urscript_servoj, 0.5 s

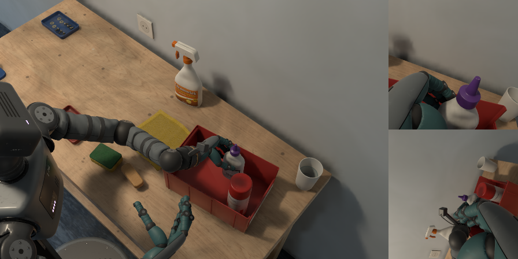R joints 41 27 11 114 -84 87 -87, 409 -102 362, -21 97 14, 88 25 -40, 96, tips 15 -12 123, 21 106 124, 4 106 125, -13 107 122, -28 104 102. L joints 51 17 -45 96 -11 -99 126, 608 135 149, 76 -19 -62, -24 -97 0, 37, tips 15 -17 124, 20 -67 126, 4 -71 125, -13 -71 122, -27 -66 109. Torso joints 714. Camera 463 -509 1227, 3 58 -82, 100 -5 0
servoj([0.7137, 0.4715, 0.2002, 1.9870, -1.4587, 1.5256, -1.5221]) # right
rq_move(0) # right
set_thumb([0.015, -0.012, 0.123]) # right
set_index([0.021, 0.106, 0.124]) # right
set_middle([0.004, 0.106, 0.125]) # right
set_ring([-0.013, 0.107, 0.122]) # right
set_little([-0.028, 0.104, 0.102]) # right
servoj([0.8825, 0.2904, -0.7861, 1.6825, -0.1858, -1.7206, 2.2062]) # left
rq_move(156) # left
set_thumb([0.015, -0.017, 0.124]) # left
set_index([0.020, -0.067, 0.126]) # left
set_middle([0.004, -0.071, 0.125]) # left
set_ring([-0.013, -0.071, 0.122]) # left
set_little([-0.027, -0.066, 0.109]) # left
set_torso([0.714])

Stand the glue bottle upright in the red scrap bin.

servoj([0.7127, 0.4715, 0.2006, 1.9872, -1.4585, 1.5254, -1.5226]) # right
servoj([0.7808, 0.2989, -0.8231, 1.6274, -0.2465, -1.6082, 2.2943]) # left
rq_move(195) # left
set_thumb([0.017, -0.044, 0.118]) # left
set_index([0.020, -0.051, 0.121]) # left
set_middle([0.005, -0.065, 0.123]) # left
set_ring([-0.012, -0.067, 0.121]) # left
set_little([-0.027, -0.065, 0.109]) # left
